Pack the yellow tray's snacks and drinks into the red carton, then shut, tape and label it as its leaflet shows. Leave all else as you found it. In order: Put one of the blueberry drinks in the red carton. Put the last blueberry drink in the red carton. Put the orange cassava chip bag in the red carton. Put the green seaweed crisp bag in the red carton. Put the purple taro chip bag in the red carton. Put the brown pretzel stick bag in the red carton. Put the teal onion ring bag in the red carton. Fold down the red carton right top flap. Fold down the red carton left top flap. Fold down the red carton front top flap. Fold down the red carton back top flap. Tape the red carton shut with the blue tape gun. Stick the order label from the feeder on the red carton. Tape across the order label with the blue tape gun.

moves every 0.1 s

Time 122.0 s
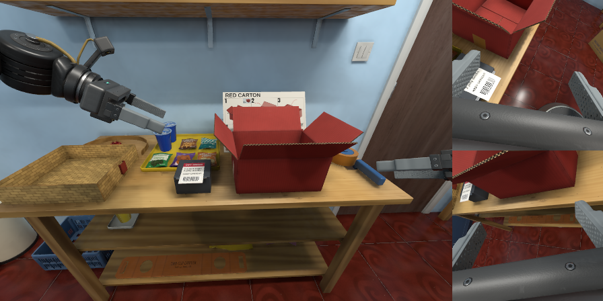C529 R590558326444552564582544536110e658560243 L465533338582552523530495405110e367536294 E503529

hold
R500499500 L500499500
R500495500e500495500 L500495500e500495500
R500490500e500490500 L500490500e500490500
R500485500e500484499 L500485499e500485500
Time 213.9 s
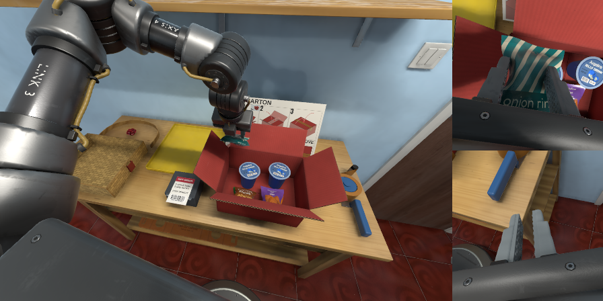C546 R649630274478562575596500528014e650546174 L509598358511591539597499474044e447510338 E520546

L537511458490499503500
L537515459490499503500
L536521461491499502500
L533528464492499502500
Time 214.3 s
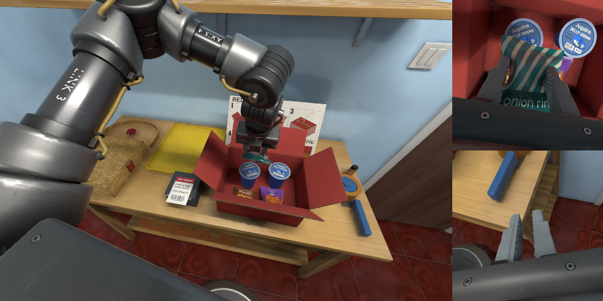C546 R649630274478562575596500528014e650546174 L524604342507596527597500476044e466513335 E520546

L526537471494499502500
L520545478496500501500e532531500
L513552487498500500500e525535502
L508554492e520538503
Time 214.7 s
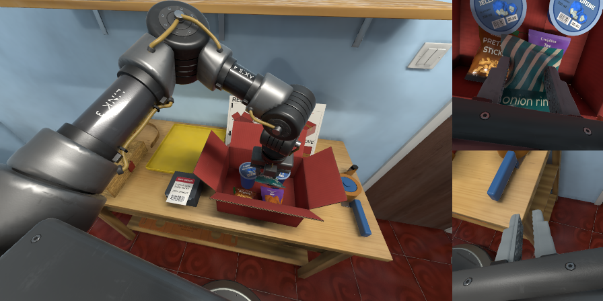C546 R649630274478562575596500528014e650546174 L533622332504598521597501477044e479525335 E520546

L504552495e512543506
L503547496
L502539497
L501527499500500499536
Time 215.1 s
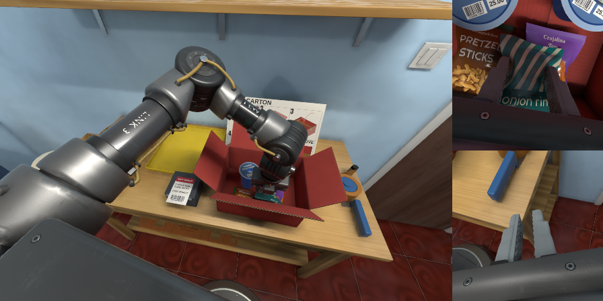C546 R649630274478562575596500528014e650546174 L535641330504598520597501477044e485541336 E520546

L500513500
L499505500500500500500
hold
hold
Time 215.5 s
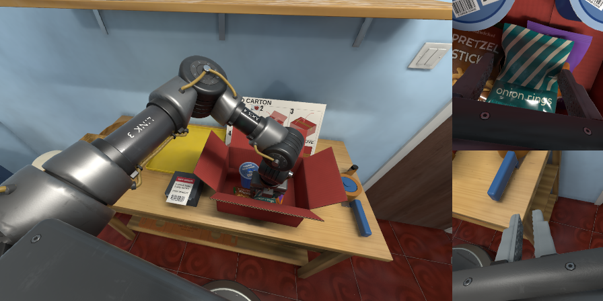C546 R649630274478562575596500528014e650546174 L535645330505598520597500477080e485544336 E520546

hold
hold
hold
hold
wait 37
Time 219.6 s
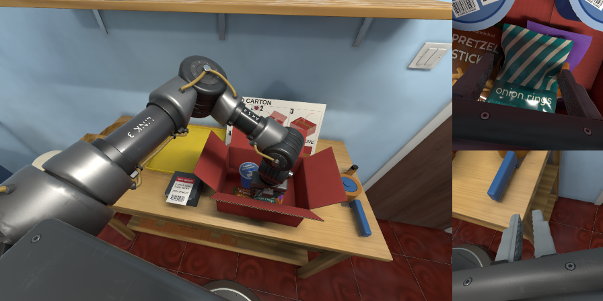C546 R649630274478562575596500528014e650546174 L535645330505598520597500477080e485544336 E520546

L500477500
L500455501501501499504
L501448503503507497500
L502458503505512496508
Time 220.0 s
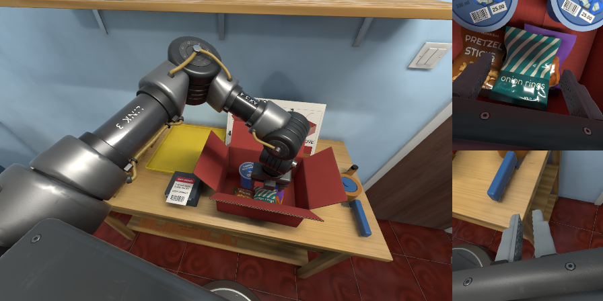C546 R649630274478562575596500528014e650546174 L535631331507597522596499473084e481534336 E520546

L503468505507515495500
L504477506508517494505
L504483506508517494500
L504485505508517494504
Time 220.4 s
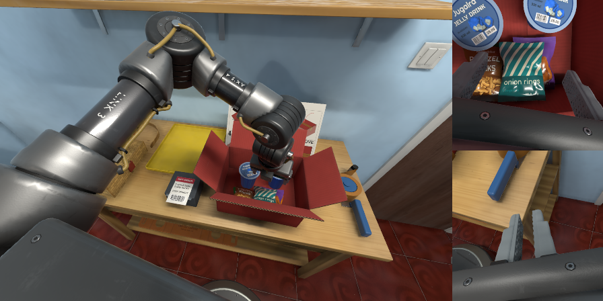C546 R649630274478562575596500528014e650546174 L537620333521594529587495452093e475526337 E520546

L504486504508517494500e483491504
L504488504508517493504e481494505
L504488504508517493500
L504489504508517493505
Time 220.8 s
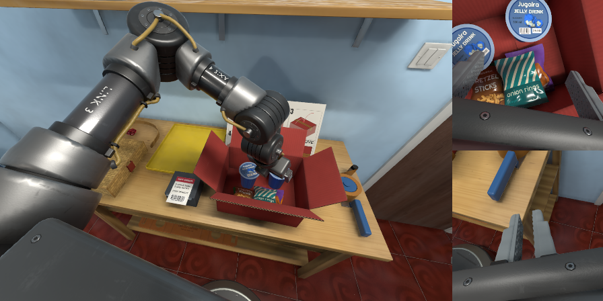C546 R649630274478562575596500528014e650546174 L538615335536587532573495432101e468524339 E520546

L505488504508517494500
L504489504508517494504
L504488503508517493500
L503489503507516493500
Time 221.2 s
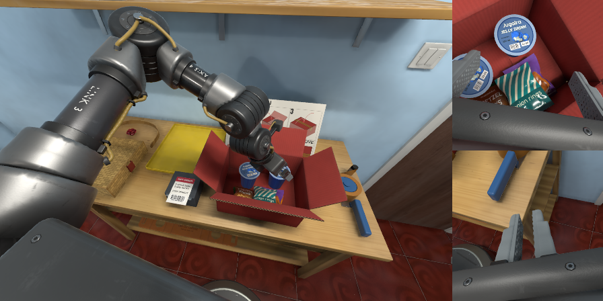C546 R649630274478562575596500528014e650546174 L540610336551580531554498416110e457526343 E520546

L502492502505510496500
hold
hold
hold
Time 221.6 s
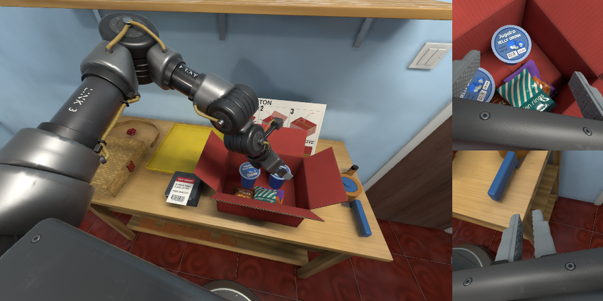C546 R649630274478562575596500528014e650546174 L541608336557577530546501411110e453528344 E520546

hold
R499498500 L499499501
R499494500e500494500 L499495501e499493500
R500488500e500488500 L500488500e499487500
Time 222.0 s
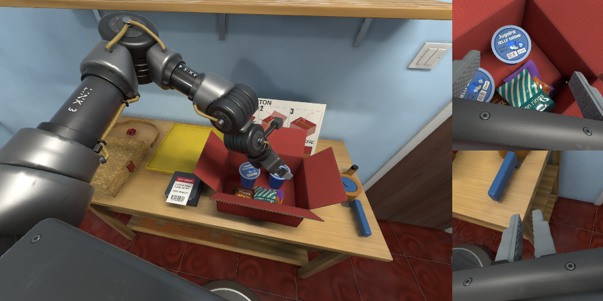C546 R649630274478562575596500528014e650546174 L541608336557577530546500411110e453527344 E520546

R500481500e500481500 L500481499e499481500
R500476500e499478499 L500476499e499477499
R500475500e499478498 L500475500e498476499
R499480500e500481499 L499480500e499480500
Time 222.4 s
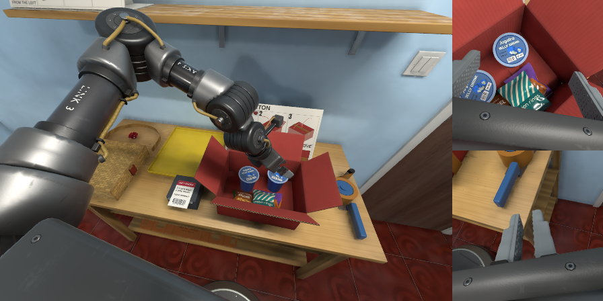C546 R649628274478562575596500528014e649545174 L541606336557577530546500411110e453526343 E520546

R499482500e500481500 L499482500e499481501
R500480500e500479500 L500480500e499480500
R500481500e500481500 L500481500e499481500
R500482500e500482500 L500482500e499482500
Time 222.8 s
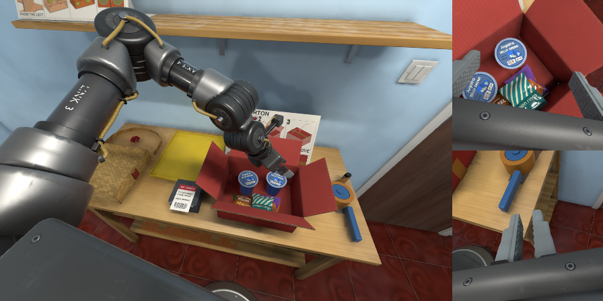C546 R649628274478562575596500528014e649545173 L541606336557577530546500411110e452526343 E520546

R499483500e500484500 L500484500e500483501
R500481500e500481500 L500481500e500481501
R500478500e500478500 L500478500e499478500
R500480500e500479500 L500480500e499479500
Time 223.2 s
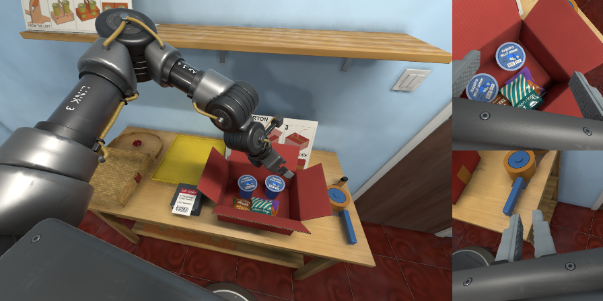C546 R649628274478562575596500528014e649545173 L541606336557577530546500411110e453526343 E520546

R499481500e500481500 L499481500e499481500
R499482500e500482500 L500482500e499482501
R500481500e500481500 L500481500e499480500
R500481500e500482500 L500482500e499481500
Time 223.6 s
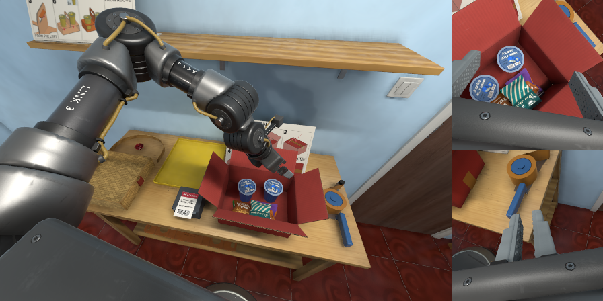C546 R649628274478562575596500528014e649545174 L541607337557577530546500411110e453526343 E520546

R500483500e500483500 L500482500e499482500
R499484499e500484500 L500483500e499484501
R500484500e501483501 L499484500e500483501
R500486500e501484502 L499487500e500485502
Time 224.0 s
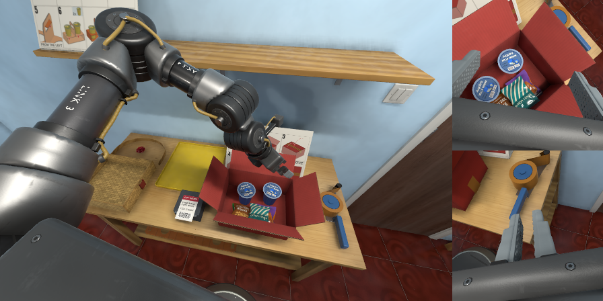C546 R649629274478562575596500528014e649545174 L541607337557577530546500411110e453526344 E520546

R500492500e501490502 L500493500e499491502
Le500498501
L500500500
hold
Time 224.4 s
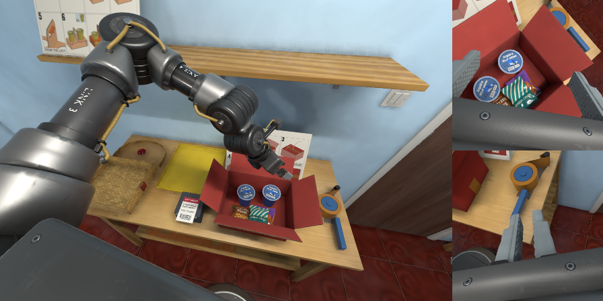C546 R649630274478562575596500528014e650546174 L541609337557577530546500411110e453528344 E520546

hold
hold
B500500502
B500500511
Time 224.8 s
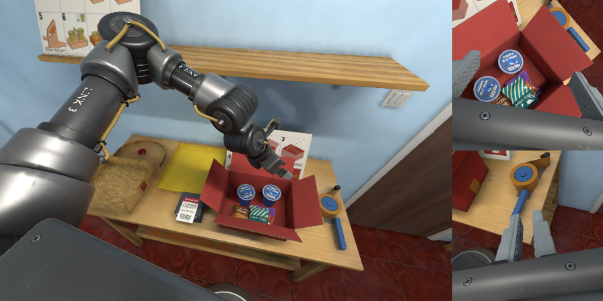C546 R649630274478562575596500528014e650546174 L541608337557577530546500411110e453527344 E520546

B500500525
R499500502 B500500541
R498499503 L497500502 B500500554
R497499503 B500500563
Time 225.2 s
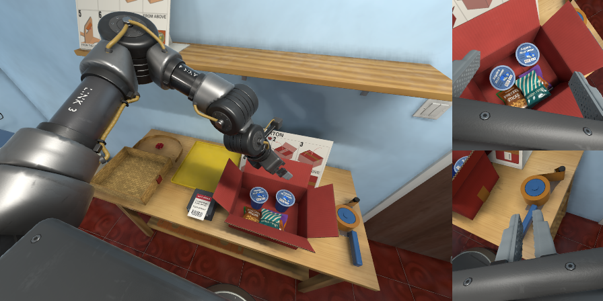C546 R649630274478562576596500528014e648546171 L541608337557577530546501411110e456527345 E520546

B500500569
B500500571
B500500570
B500500564
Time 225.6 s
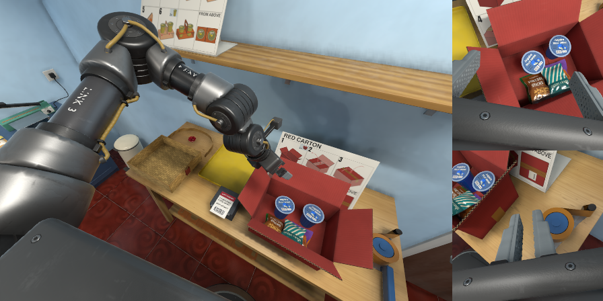C546 R649630274478562575596500528014e649546170 L541608337557577530546500411110e456527345 E520546

B500500554
B500500543
B500500528
R501500498 B500500512
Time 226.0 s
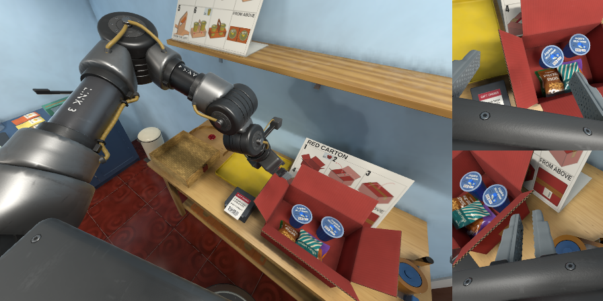C546 R649630274478562575596500528014e650546173 L541608337557577530546500411110e453527344 E520546

R502500497 L502500498
hold
hold
hold
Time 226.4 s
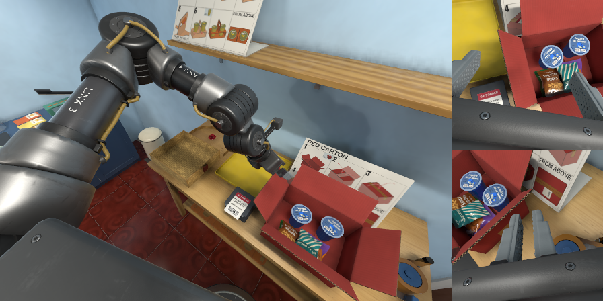C546 R649630274478562575596500528014e649546174 L541609337557577530546501411110e452528344 E520546

hold
hold
L500499500
hold
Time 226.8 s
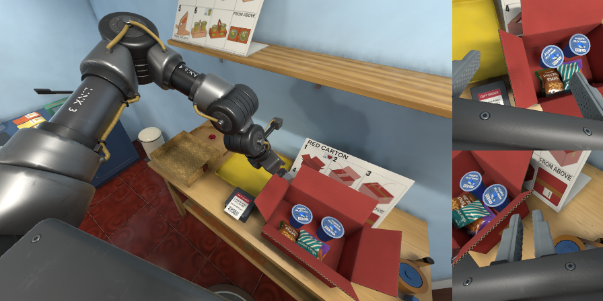C546 R649630274478562575596500528014e650546174 L541608337557577530546500411110e453528344 E520546

hold
hold
E499500
E485501
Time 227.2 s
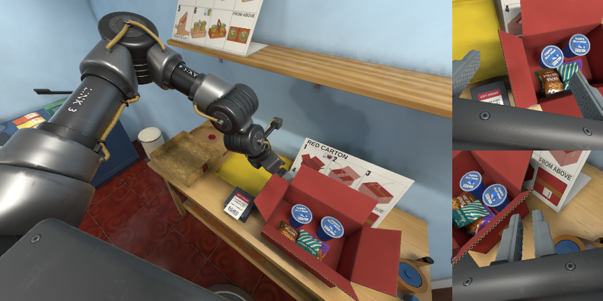C546 R649630275477562575596500529014e650546175 L541608337557577530547500412110e452527344 E519546

E458502
E423504
E394505
E376505
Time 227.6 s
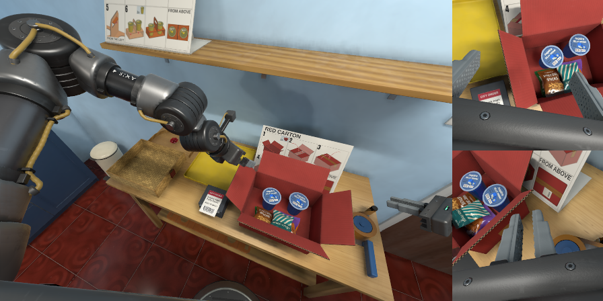C547 R626630321454562564581500558014e659546227 L503608344544577547573500431110e417527322 E500547

E374505
E389504
E419503
hold
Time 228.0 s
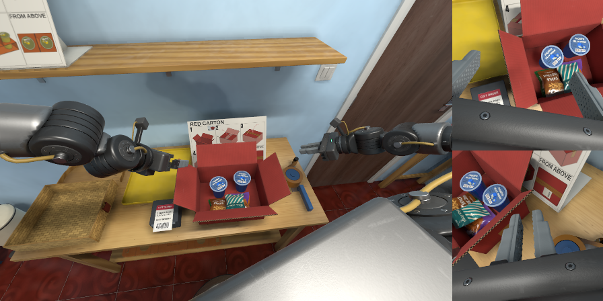C548 R572629367431562537548500588014e643545297 L451608334519577561595500470110e384527277 E474548

hold
hold
hold
hold
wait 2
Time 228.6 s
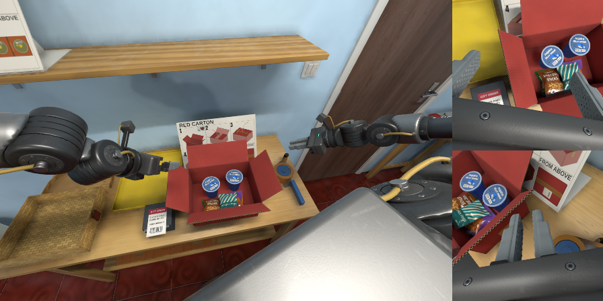C548 R566629370429562535544500590014e640545303 L447608332516577562597500474110e382527272 E472548

R492522502500499500500 L500514500
R485543504501497501500 L501528500
R480556506501497501500 L501536500
R479554507501497501500 L501536501499500500500
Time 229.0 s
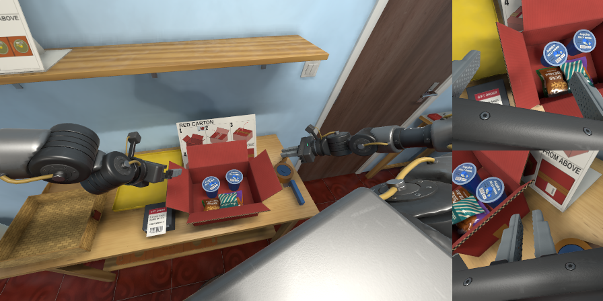C548 R560646372427561533541500591014e636556310 L447618332516577562597500474110e381535274 E472548

R472542502 L501536500
R466526497500499500500 L501535498e500530505
R465504493500498499500 L501534497e500529504
R465488493500497499500 L500534498
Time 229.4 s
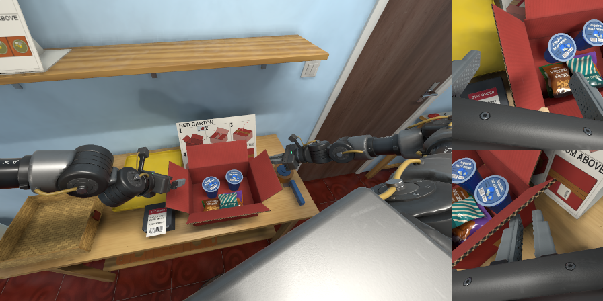C548 R547654371426561530538500593014e631568316 L448633332516577561597500474110e381547276 E472548

R463480494500496498500 L500535499
R459483495499494499500 L500535500
R454490495499493499500 L501536500499500500500
R453500495500494499500 L502533499
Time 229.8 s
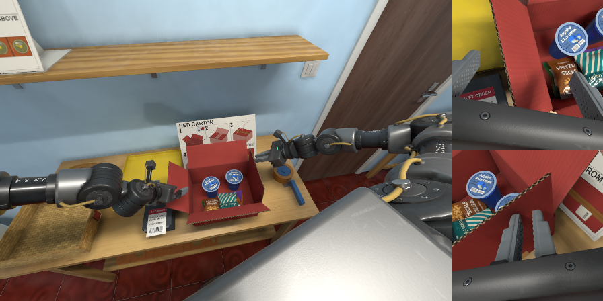C548 R530649369426562524530500595014e627571320 L448648332516578561597500474110e381560276 E472548

R455511495500494499500 L508524500
R460519496499495499500 L514513501
R468526497499496499500 L521502502e518499514
R476531498500497499500 L527494503499500500500e525493518
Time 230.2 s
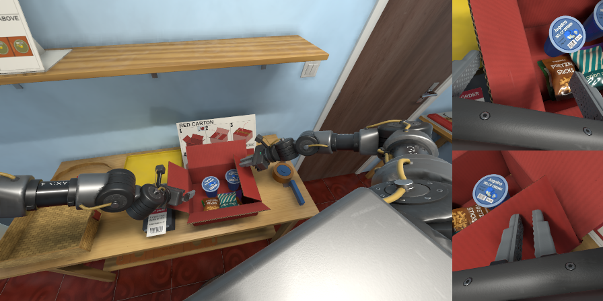C548 R515657367425564518524500597014e617581328 L454652333516578561597500474110e386566279 E472548

R484533499500498499500 L531489504498499501500
R491531500e484517506 L535488505497498501500
R496521500 L538489506498498500500
L539493507498497500500
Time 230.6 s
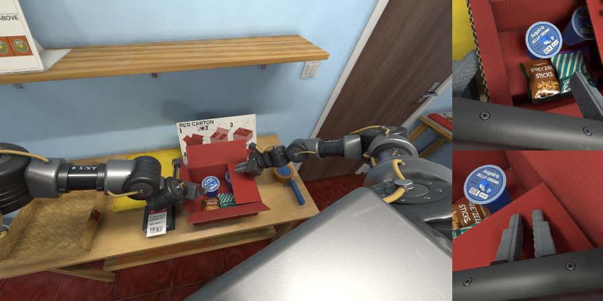C548 R511667367425564517523500597014e610588330 L468647335514580559597500477110e400563287 E472548

L540499506498497500500
L541504506498497500500
L538511505499497501500
L535516505499497500500
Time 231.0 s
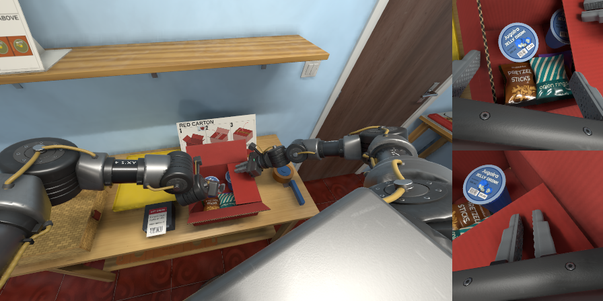C548 R511667367425564518523500597014e610588330 L484650337510581558598501481110e417566293 E472548

R501502500 L530521505499497500500
L526523505499497500500
L520524504499498500500e519530496
L516524503499498499500e511536492
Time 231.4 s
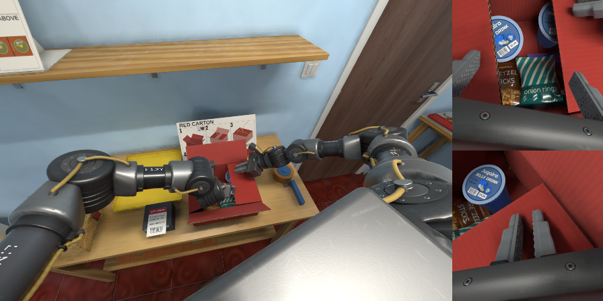C548 R511667367425564518523500597014e610588330 L492659339508582557599501485110e429574293 E472548

L513526502500498499500e508535491
R500497501500501499500 L511524502500498499500e508530491
R501480506499505497500 L506515501e504518494
R501464510498508494500 L503506500e500508497
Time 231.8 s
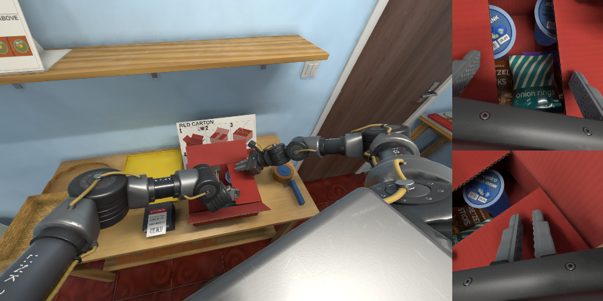C548 R511662368428566520527500596014e611587330 L496667340506582557599501487110e432586290 E472548

R501469508498507495500
R500487503499503498500
hold
hold
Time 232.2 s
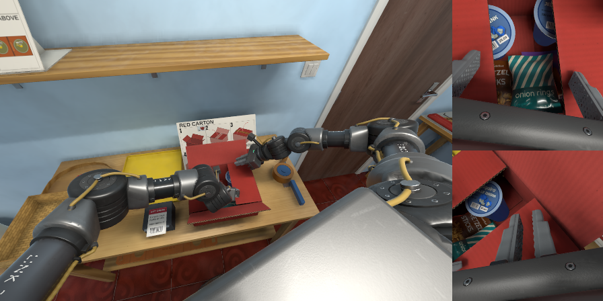C548 R511656370431569522531500595014e612582332 L496667340507582557599501487110e432586290 E472548

hold
L500502500
R500497502500501499500
R499481510499505497500
R497465521498509494500
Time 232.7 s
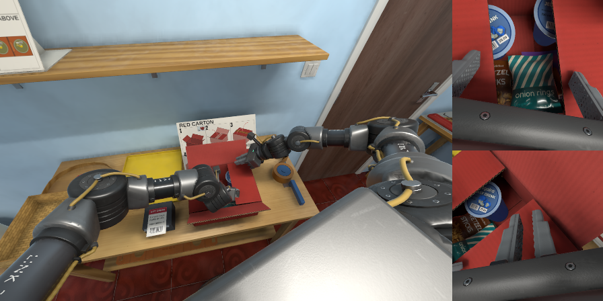C548 R511654371433570524534500594014e612581332 L496667340507582557599501487110e432586290 E472548

R494462533497511492500
R491469542496512492500
R489479550496512492500
R488487553496511492500
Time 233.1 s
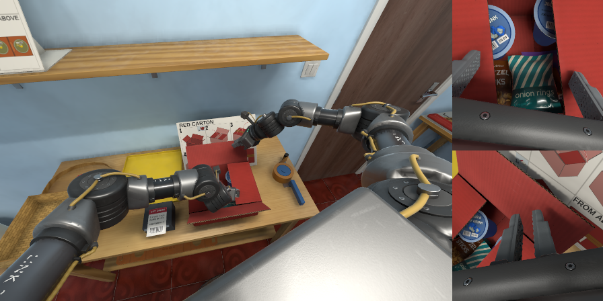C548 R508641387445578530548500588014e602576341 L496667340507582557599500487110e432586290 E472548

R487497553496510492500
R487506550496509493500
R489521534497506495500
R492533517499503498500
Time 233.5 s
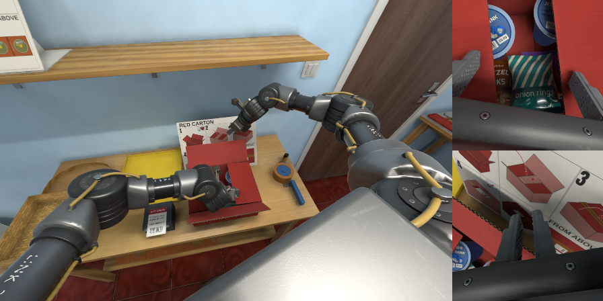C548 R503643406455584532558500581014e584575349 L496667340507582557599500487110e432586290 E472548

R498533499
R502524489
R504508482
R504496477
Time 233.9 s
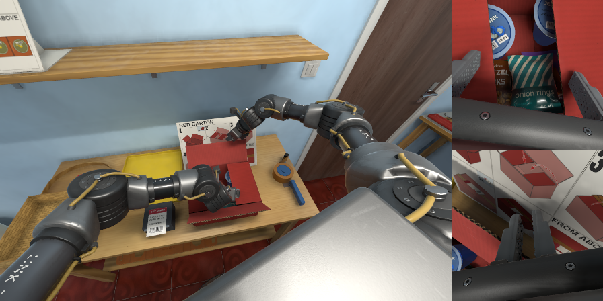C548 R503652403456584532559500581014e584580348 L496667340507582557599500487110e432586290 E472548

R505487472500497501500
R506485467501493501500
R508488464502489503500
R510492461503486505500e535493485
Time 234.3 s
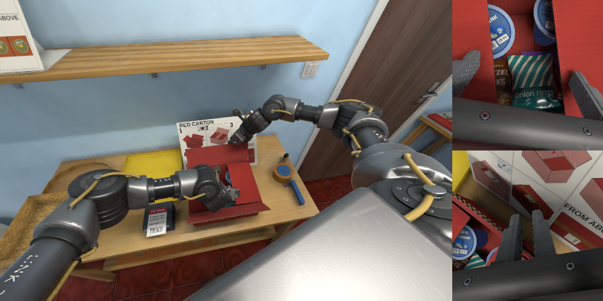C548 R505646391452582530553500585014e594578345 L496667340507582557599500487110e432586290 E472548

R514498459503483507500
R517503460503483508500
R518508462503482509500
R517511465502481509500
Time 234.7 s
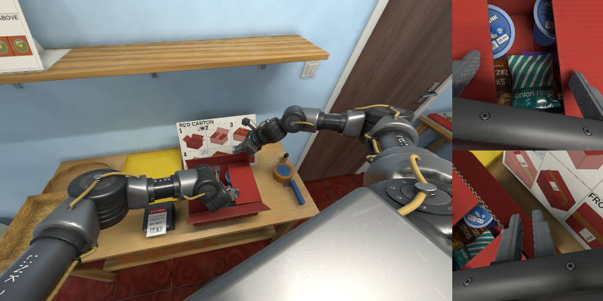C548 R510646376437575522532500595014e609577336 L496667340507582557599500487110e432586290 E472548

R516517467501481508500
R515524470501482507500
R514530476500485505500
R512534483500487503500
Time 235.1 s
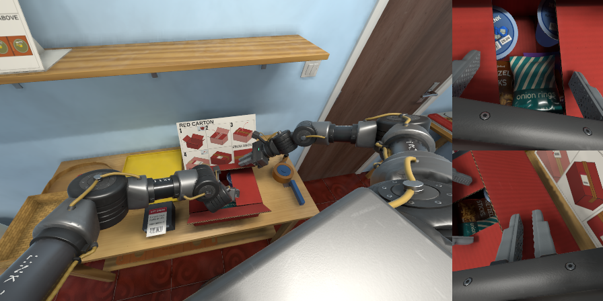C548 R515654365426567507509500600014e615579331 L496667340507582557599500487110e432586290 E472548

R510535490500490503500
R508534495500493503500
R506527498
R504518500
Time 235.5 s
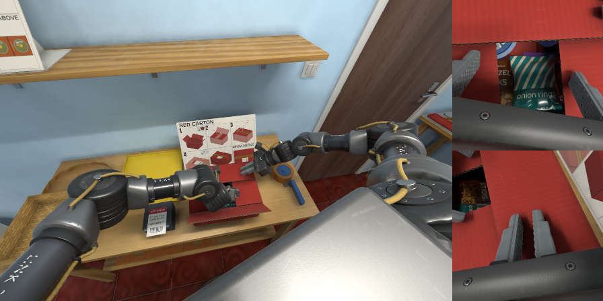C548 R518665362423564499499500600014e613584330 L496667340507582557599500487110e432586290 E472548

R502510500
hold
hold
hold
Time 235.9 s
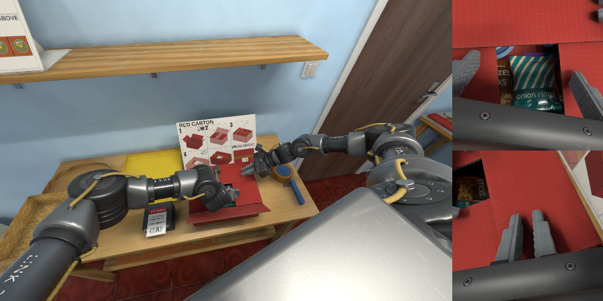C548 R518667362423564499499500600014e612585330 L496667340507582557599500487110e432586290 E472548

R501504500500499499500
L500501501
hold
R500504500
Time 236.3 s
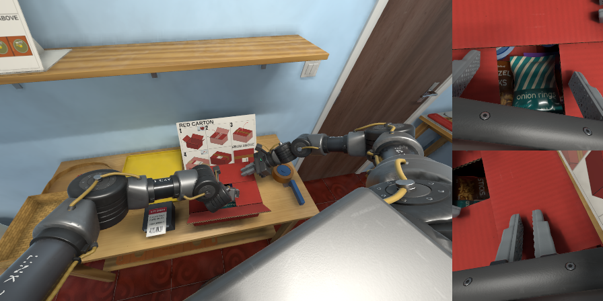C548 R518667362423564499498500600014e612585330 L496667340507582557599500487110e432586290 E472548

hold
hold
hold
L499481498504506499500
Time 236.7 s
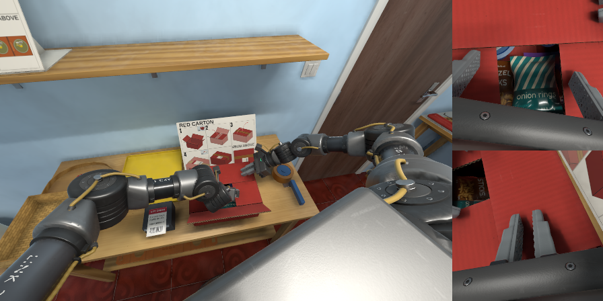C548 R518667362423564499498500600014e612585330 L496667340508582557599500487110e432586290 E472548

L498461494507513498492
L498453487509516497500
L501457479509516497472
L505464469510516497500
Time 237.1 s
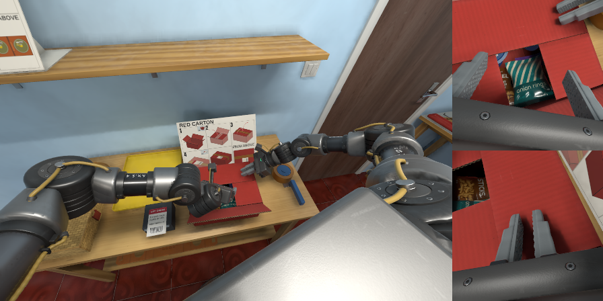C548 R518667362423564499498500600014e612585330 L496649334524573564594500466086e420576291 E472548

L509470460510516496475
L511478453508514496500
L511484453507511497500
L508491469504507498500e486523489
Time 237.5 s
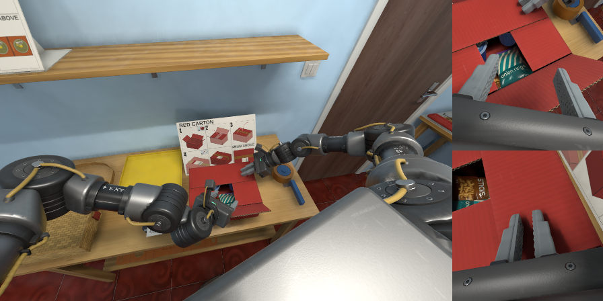C548 R518667362423564499498500600014e612585330 L500640315538564566586501449068e411574290 E472548

L504497487e483540482
L501500498500501499500e484548476
Le489550474
Le493550472
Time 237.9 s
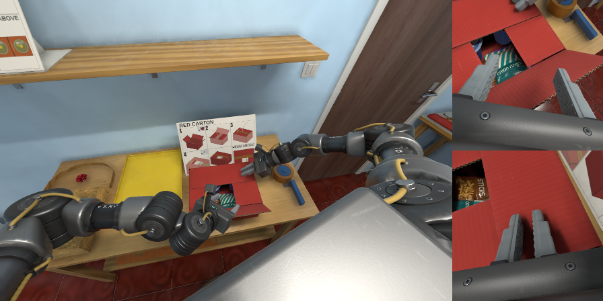C548 R518667362423564499498500600014e612585330 L501640314540564565585500448068e405592281 E472548

L500500501e498549470
L500500501e503547469
Le508545469
Le511543468
